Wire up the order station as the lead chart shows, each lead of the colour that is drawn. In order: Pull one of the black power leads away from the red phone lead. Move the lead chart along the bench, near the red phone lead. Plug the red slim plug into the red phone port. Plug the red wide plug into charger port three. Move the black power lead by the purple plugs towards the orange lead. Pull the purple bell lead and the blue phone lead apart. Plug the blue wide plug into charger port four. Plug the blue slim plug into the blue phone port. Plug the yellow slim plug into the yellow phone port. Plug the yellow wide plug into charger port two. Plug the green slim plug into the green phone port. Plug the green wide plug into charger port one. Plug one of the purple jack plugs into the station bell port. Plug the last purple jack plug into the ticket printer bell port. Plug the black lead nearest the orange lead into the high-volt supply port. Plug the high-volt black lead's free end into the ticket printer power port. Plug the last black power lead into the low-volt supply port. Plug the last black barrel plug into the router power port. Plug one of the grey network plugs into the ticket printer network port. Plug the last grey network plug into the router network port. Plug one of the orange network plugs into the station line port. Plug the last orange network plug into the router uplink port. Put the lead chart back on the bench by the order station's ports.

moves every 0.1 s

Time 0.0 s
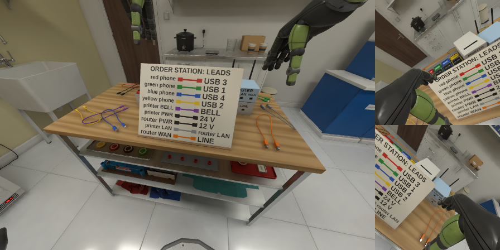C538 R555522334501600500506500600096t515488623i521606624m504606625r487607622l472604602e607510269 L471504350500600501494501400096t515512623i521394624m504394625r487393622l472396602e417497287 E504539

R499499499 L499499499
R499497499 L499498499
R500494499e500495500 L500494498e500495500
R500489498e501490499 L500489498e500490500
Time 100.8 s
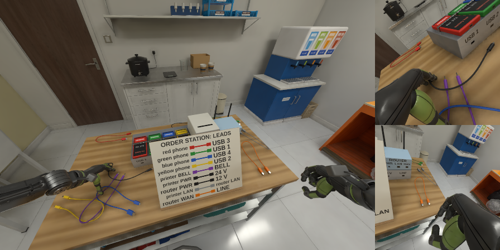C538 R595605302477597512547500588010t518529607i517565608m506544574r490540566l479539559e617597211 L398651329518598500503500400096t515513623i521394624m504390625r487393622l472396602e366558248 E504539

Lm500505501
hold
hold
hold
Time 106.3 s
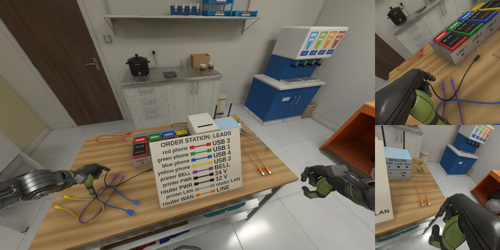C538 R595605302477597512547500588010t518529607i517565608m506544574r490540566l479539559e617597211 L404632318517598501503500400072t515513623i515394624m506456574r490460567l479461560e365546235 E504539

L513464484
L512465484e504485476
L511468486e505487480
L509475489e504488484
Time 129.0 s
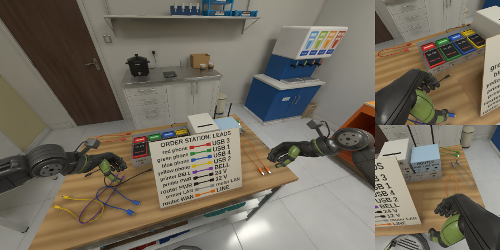C538 R588609329442575470506541591037t516525624i521576625m504580625r488583622l473585609e623587249 L434612317552584485519472406052t515486625i521420625m504418625r488417622l473415609e365551242 E504539

R487505542493484508500e469508568 L523500508490493487500
R483506547494485506500m500501500 L525501509490493488500
R482505548496487502500 L525501509492494490500
R480503537498491499500 L524499506494496493500
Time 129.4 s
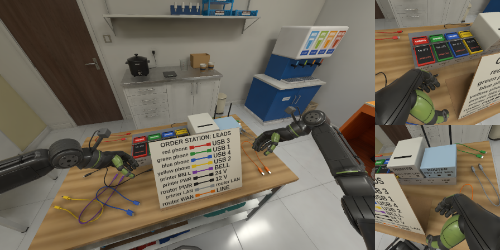C538 R581611347444566450482549585055t515512624i521582625m504583625r488583622l473585609e608586278 L445612320567571480522455413055t515488624i521418625m504418625r488417622l473415609e366558251 E504539

R476501521499495498500 L523499504496497495500t500501500
R477501507 L520499503498498497500
R481499499 L517498502
R484499495 L516498503
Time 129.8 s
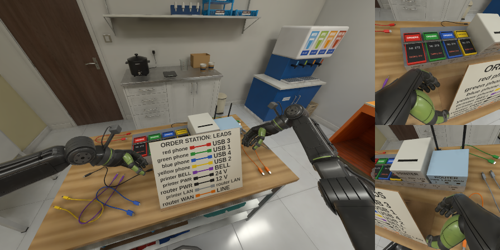C538 R572612353448566447478550584055t515512624i521582625m504583625r488583622l473585609e602585285 L454612323572567479522451416055t515488624i521418625m504418625r488417622l473415609e368563258 E504539

R484499495 L516499503
R484500495 L517500504
R482499495 L518500504
R481499495 L519499504
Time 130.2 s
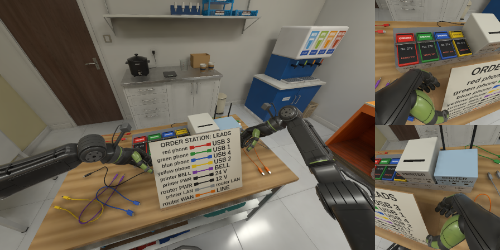C538 R564612351447567447479550584055t515512624i521582625m504583625r488583622l473585609e601588283 L461612325572567479521451416055t515488624i521418625m504418625r488417622l473415609e371568265 E504539

R482499494 L518499503
R484498494 L517499503e509504517
R486498495t500501500i500499500m500499500r500499500l500498500 L514499502t500499500i500501500m500501500r500501500l500502500e508503514
R491499497t500505500i500495500m500495500r500495500l500494500 L510499501t500495500i500505500m500505500r500505500l500506500
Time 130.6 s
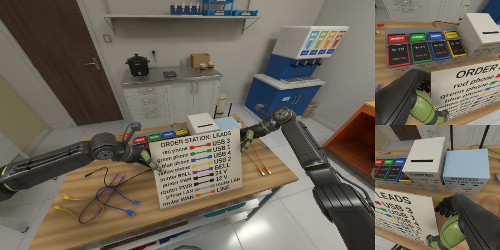C538 R557612349447567447479550584055t515512624i521582625m504582625r488583622l473585609e600591283 L468612326571567479522451416055t515488624i521418625m504418625r488417622l473415609e375570272 E504539

Rl500494500
R499499498t500505500i500495500m500495500r500495500l500494500 Lt500495500i500505500m500505500r500505500l500505500
Rt500504500i500495500m500495500r500495500l500494500 Lt500496500i500505500m500505500r500505500l500506500
Rt500504500i500495500m500495500r500495500l500494500 Lt500496500i500505500r500505500
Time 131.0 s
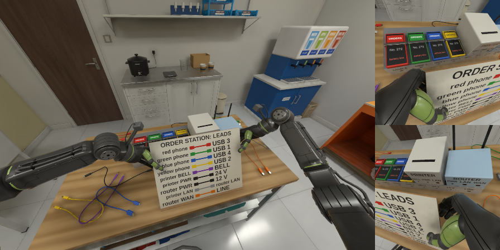C538 R556612349447567447479550584043t515517624i521575625m504576625r488577622l473576609e600591282 L470612327572567479522451416043t515483624i521425625m504424625r488424622l473423609e376571273 E504539

Rt500504500i500495500m500495500r500495500l500494500 Lt500496500i500505500m500504500r500505500l500505500
Rt500504500i500495500m500495500r500495500l500495500 Lt500496500i500505500m500504500r500505500l500505500
Rt500504500i500495500m500495500r500495500l500495500 Lt500496500i500505500m500504500r500505500l500505500
Rt500505500i500495500m500495500r500495500l500495500 Lt500496500i500505500m500504500r500505500l500505500
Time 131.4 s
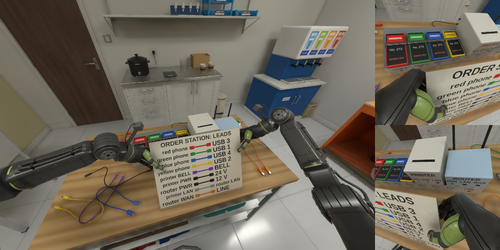C538 R556612349447567447479550584032t515522625i521569625m504570625r488570622l473569609e600591283 L470612327572567479522451416033t515478625i521431625m504429625r488430622l473430609e376571273 E504539

Rt500505500i500495500m500495500r500495500l500495500 Lt500495500i500505500m500504500r500505500l500505500
Rt500505500i500495500m500495500r500495500l500496500 Lt499495500i500505500m500504500r500505500l500505500
Rt500505500i500495500m500495500r500495500l500496500 Lt499495500i500505500m500504500r500505500l500505500
Rt500505500i500495500m500495500r500495500l500496500 Lt500495500i500505500m500504500r500505500l500505500
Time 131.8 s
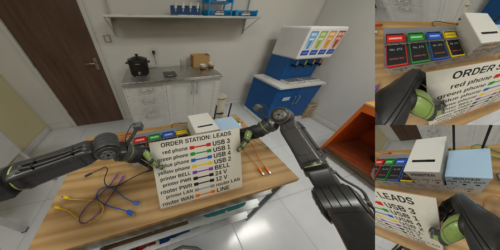C538 R556612349447567447479550584020t515528625i521563626m504563625r488564622l473564609e600591283 L470612327572567479522451416021t515472625i521437626m504434625r488436622l472436609e376571273 E504539

Rt500505500i500494500m500495500r500495500l500496500 Lt500495500i500505500m500504500r500505500l500505500
Rt499500500i500494500m500495500r500495500l500496500 Lt500497500i500506500m500504500r500506500l500505500
Ri500494500m500495500r500495500l500496500 Lt500501500i500506500m500504501r500506500l500505500
Ri500494500m500494500r500495500l500496500 Li500506500m500504501r500506500l500505500
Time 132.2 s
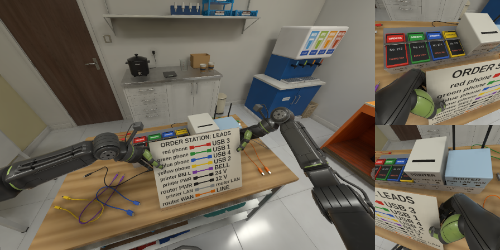C538 R556612349447567447479550584012t515529625i521556626m504557626r488558622l472559609e600591283 L470612327572567479522451416013t515470625i521444626m504439625r488443622l472442609e376571273 E504539

Ri500495500m500494500r500494500l500496500 Li500506500m500505500r500506500l500505500
Rt500504499i500498499m500499499r500495500l500496500 Lm500506499
Rt501514496i500494497m500498498r500494500l500496500 Lm500506499
Rt503526492i499489495m500496497r500495500l500495500 Lm500505500
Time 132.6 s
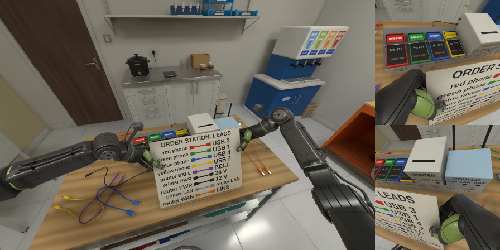C538 R556612349447567447479550584004t515533624i521550625m504553624r488551622l472554609e600591283 L470612327572567479522451416008t515471625i521450626m504446625r488449622l472447609e376571273 E504539

Rt504533485i499484492m501492496 Lt500493499i500502499m500500499
Rt504530486i498483492r501494497 Lt502481495i499508497m500502499
Rt503530486i499482491m501493497r501493496l501498500 Lt500492500i500499500m500502500
Rt503529486 Lt501490497i500506498m500503500r500504500l500504500
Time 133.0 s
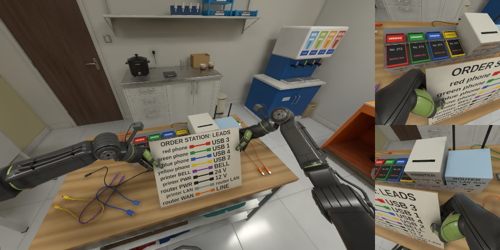C538 R556612349447567447479550584000t516538623i521549625m505550624r488548621l472550609e600591283 L470612327572567479522451416000t515465624i521451625m504449625r488449622l472447609e376571273 E504539

Rr500497498 L500499500t502479492i499514494m500505498
Lt504468484i498520490m500507496
Lr501507497
Lt504467484i499521489m501508496
Lr502507496
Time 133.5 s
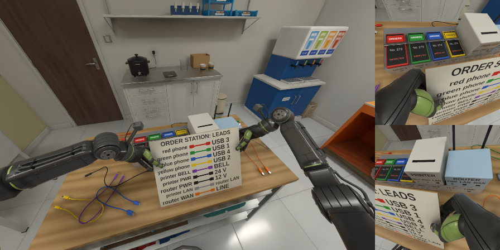C538 R556612349447567447479550584000t516538623i521549625m505550624r487547621l473549609e600591283 L470612327571567479521451416000t515464624i520452625m504451624r487452623l472451609e376571273 E504539

hold
Lm500507497
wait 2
Ri498481490m500493496r501499500
hold
L501500498
hold
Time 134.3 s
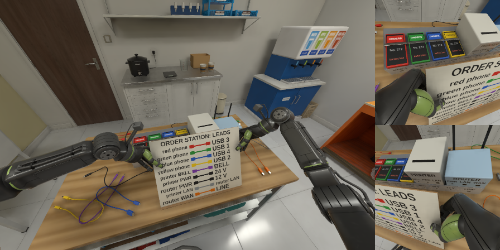C538 R556612349447567447479550584000t516538623i521549625m505550624r488547621l473549609e600591283 L470612327572567479521451416000t515464624i521452625m504452625r488452622l472451609e376571273 E504539

hold
R500498499 L500499499
R500492499 L500492499
R500484499 L501484498
R501479497 L501479497
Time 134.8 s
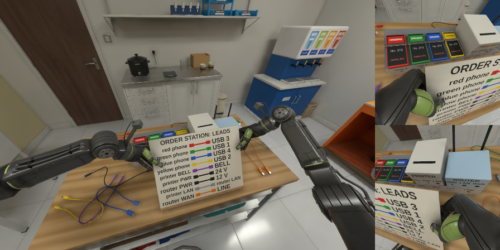C538 R556609349447567447479550584000t516538623i521550625m505550624r488547621l473549609e600590283 L470609326572567479521451416000t515464624i521452625m504452625r488452622l472451609e375570273 E504539

R502478494 L501478495
R503480489 L503481489
R504484485 L504485485
R505487482 L505487482
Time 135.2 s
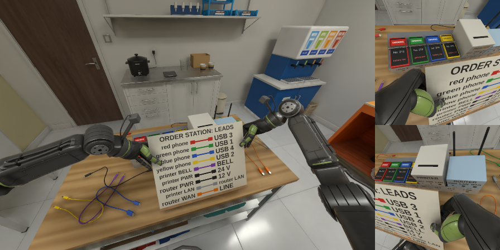C538 R557601345447567448479550584000t516538623i521550625m505550624r488547621l473549609e602588282 L471601322572567479522451416000t515464624i521452625m504452625r488452622l472451609e375568273 E504539

R505488482 L505488482r501505497
R504490484e511497491 L504490484
R503493487e511495492 L503493488
R502495493e506496496 L501496493
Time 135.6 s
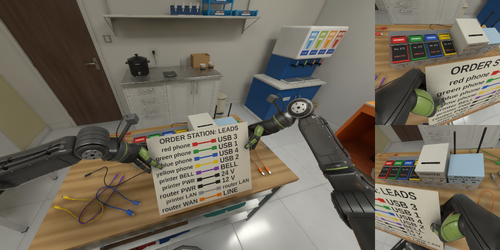C538 R559597339447567448479550584000t516538623i521550625m505550624r488547621l473549609e607587278 L472597316572567480522451416000t515464624i521452625m504452625r488452622l472451609e374566272 E504539

Ri498480490r499500500
hold
R500499499
Rt502529486m500492496r501499500
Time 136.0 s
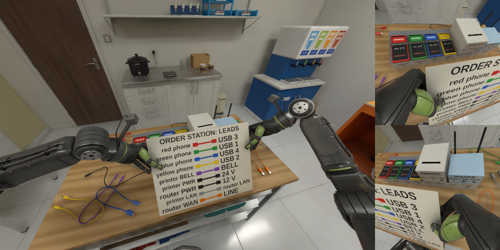C538 R559597338447567447479550584000t516538623i521550625m505550624r487547621l473549609e608587277 L473597316572567479522451416000t515464624i521452625m504452625r488452622l472451609e374566272 E504539

B499504501
B497510504
B496518507
B494525509
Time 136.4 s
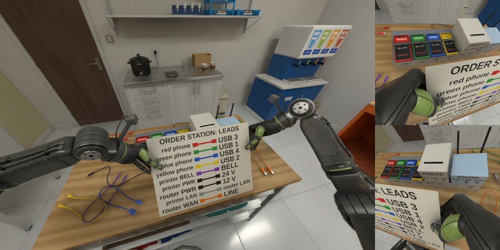C538 R558597338447566447479550584000t516538623i521550625m504550624r488547621l473549609e606587277 L472597315571567479522451416000t515464624i521452625m504452625r488452622l472451609e372566272 E504539

B492532511
R497498499 B490539514
B489544516
Ri498479489 B487549518
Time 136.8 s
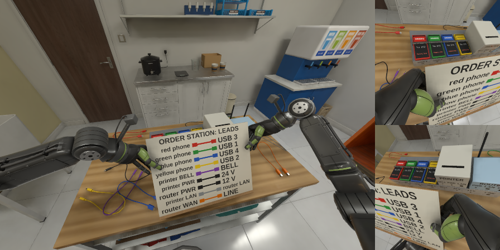C538 R558597338447567447479550584000t516538623i521550625m504550624r488547621l473549609e607587277 L472597315571567479522451416000t515464624i521452625m504452625r488452622l472451609e373566271 E504539

B486553520
B485557522
Lt503468484m501507496r500504498 B484560523
B483563523
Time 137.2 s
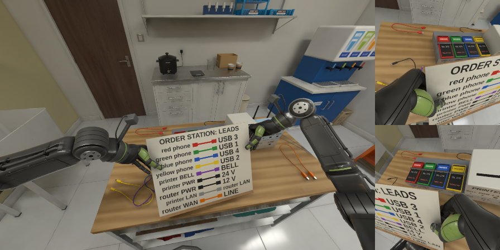C538 R559597338447566447479550584000t516538623i521550625m504550624r488547621l473549609e607587277 L472597315571567479522451416000t515464624i521452625m504452625r488452622l472451609e374566272 E504539

Rm501492495r499500500 B483564523
B483565524
B482565524
B483564524
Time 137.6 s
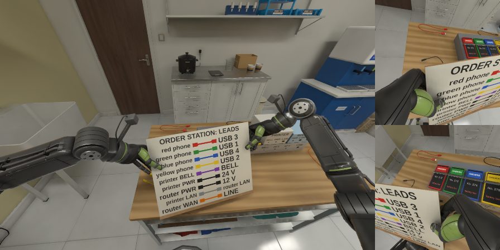C538 R559597338447567447479550584000t516538623i521550625m505550624r487547621l473549609e608587277 L473597315572567479521451416000t515464624i521452625m504452625r487452622l472451609e374566272 E504539

B484562523
B484559522
B485556521
B487552519
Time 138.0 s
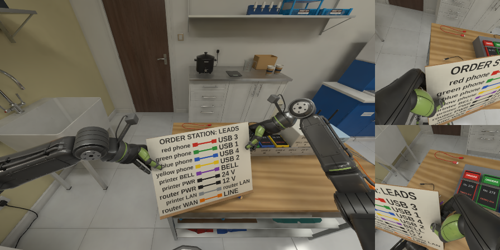C538 R559597338447567447479550584000t516538623i521550625m505550624r487547621l473549609e608587277 L473597316572567479521451416000t515464624i521452625m504452625r487452622l472451609e375566272 E504539

B488547517
B489541515
B491535513
Rt501528486i498478488r501499500 B493529511
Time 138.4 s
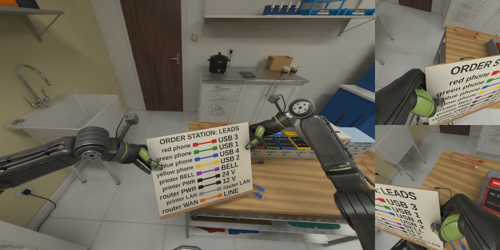C538 R559597338447567447479550584000t516538623i521550625m505550624r487547621l473549609e609587277 L473597316572567479521451416000t515464624i521452625m504452625r487452622l472451609e375566273 E504539

B494522508
B496515505
B498507503
B500503499
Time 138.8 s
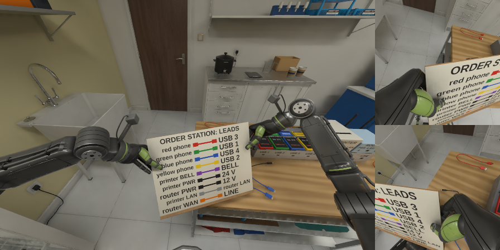C538 R560597338447567447479550584000t516538623i521550625m505550624r488547622l473549609e609587278 L473597316572567479521451416000t515464624i521452625m504452625r487452622l472451609e376566273 E504539

B500503493
B500507486
B500512479
Lr501505497 B501516473
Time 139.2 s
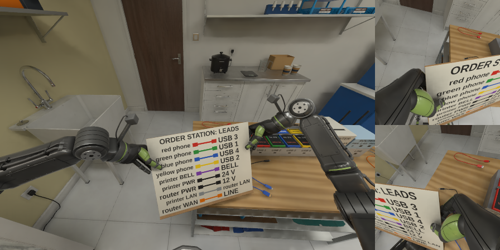C538 R559597338447566447479550584000t516538623i521550625m505550624r488547622l473549609e606587277 L472597316571567479522451416000t515464624i521452625m504452625r487452622l472451609e373566272 E504539

B501519467
B501523460
Rr500500501 B501526454
B501529448
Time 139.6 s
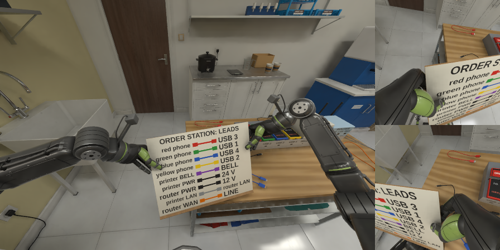C538 R559597338447567447479550584000t516538623i521550625m505550624r488547622l473549609e607587277 L472597316572567479521451416000t515464624i521452625m504452625r487452621l472451609e374566272 E504539

B501532443
B502535438
B502538434
B503540431
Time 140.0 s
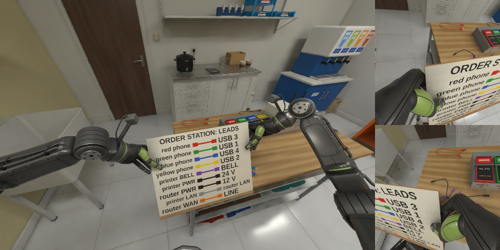C538 R559597338447567447479550584000t516538623i521550625m505550624r488547623l473549609e607587278 L472597316571567479522451416000t515464624i521452625m504452625r487452621l472451609e374566273 E504539

B503542426
B503544423
B503545421
B504546418
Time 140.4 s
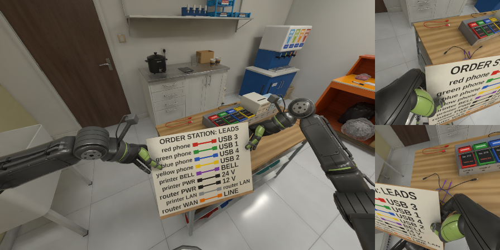C538 R559597338447567447479550584000t516538623i521550625m505550624r488547623l473549609e608587278 L472597316572567479521451416000t515464624i521452625m504452625r487452621l472451609e374566273 E504539

Lt502468485i497522488r502505498 B504547416
B503548416
B503548416
B504547417
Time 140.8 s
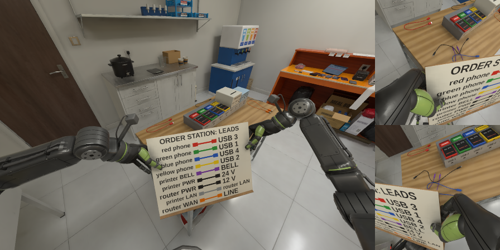C538 R559597338447567447479550584000t516538623i521550625m505550624r488547623l473549609e608587278 L472597316571567479522451416000t515464624i521452625m504452625r488452622l472451609e374566273 E504539

Rr500499499 B504547418
B504546418
B503545420
B503544422
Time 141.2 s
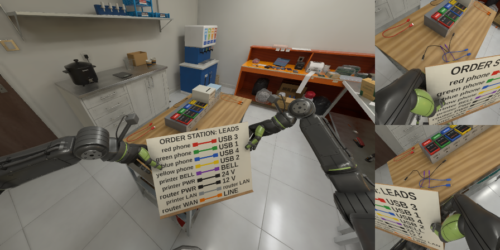C538 R559597338447567447479550584000t516538623i521549625m505550624r488547622l473549609e608587278 L473597316571567479522451416000t515464624i521452625m504452625r488452622l472451609e374566272 E504539

B503542427
B503540430
B502538433
B502536437
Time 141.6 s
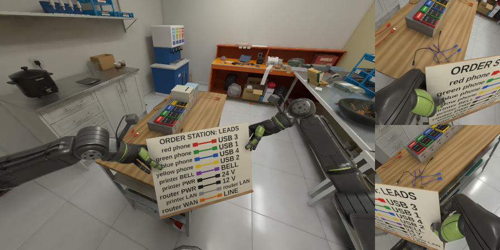C538 R559597338447567447479550584000t516538623i521549625m505550624r488547622l473549609e608587278 L473597316572567479521451416000t515464624i521452625m504452625r488452622l472451609e375566272 E504539

Rt501528487i498477487 B502533443
B502529448
B501526452
B501523459
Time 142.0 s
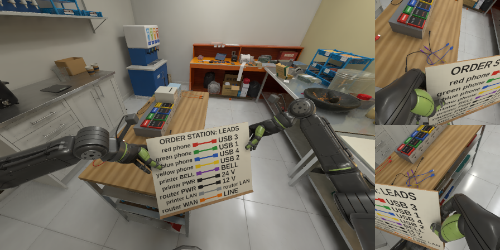C538 R559597338447567447479550584000t516537623i521549625m505550624r488546622l473549609e608587277 L473597316572567479521451416000t515464624i521452625m504452625r488452622l472451609e375566272 E504539

B500520465
B500516472
B500513478
B500509485
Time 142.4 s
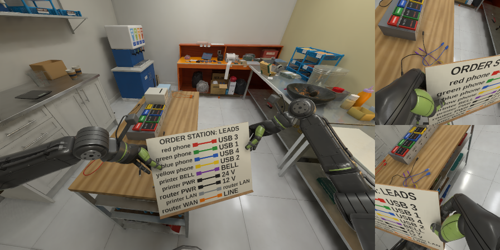C538 R559597338447567447479550584000t516537623i521549625m505550624r488546622l473549609e608587277 L473597316572567479521451416000t515464624i521452625m504452625r488452622l472451609e375566272 E504539

B500505491
B500502498
B500505500
B500511501
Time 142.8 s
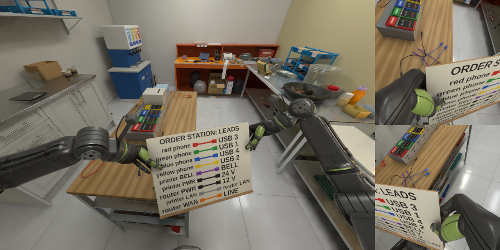C538 R559597338447566447479550584000t516537623i521549625m505550624r488546622l473549609e607587277 L472597316571567479522451416000t515464624i521452625m504452625r488452622l472451609e374566272 E504539

B500517500
B500523500
B500529500
B500535501
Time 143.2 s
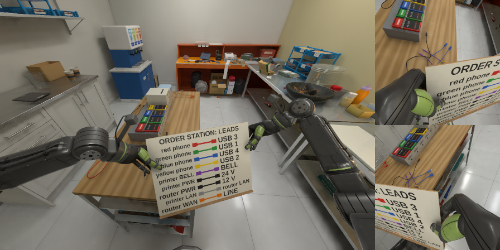C538 R558597338447567447479550584000t516537623i521549625m505550624r488546622l473549609e607587278 L472597316571567479522451416000t515464624i521452625m504452625r488452622l472451609e373566272 E504539

B500540500
B500545500
B500550500
B500553501
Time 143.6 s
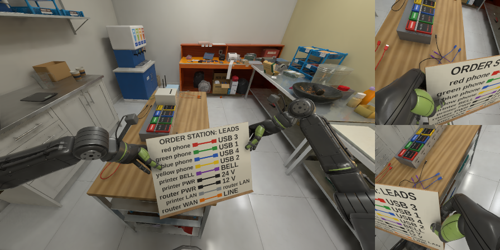C538 R559597338447566447479550584000t516537623i521549625m505550624r488546622l473549609e607587277 L472597316571567479522451416000t515464624i521452625m504452625r488452622l472451609e373566272 E504539

B500557501
B500560500
B500563500
B500564500
